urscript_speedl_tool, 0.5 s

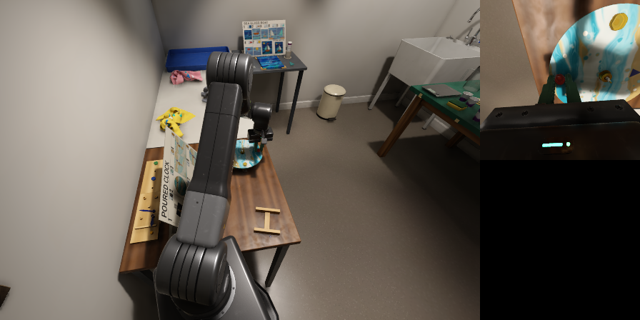R 92 703 734, -1 100 8, -99 1 -16, 18. Base. Camera 775, 0 73 68, 100 0 0

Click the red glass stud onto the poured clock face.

speedl(in_tool([0.001, 0.000, 0.008, -0.01, 0.00, 0.00]), a=5)
rq_move(179)
set_base([0.000, 0.000, 0.000])
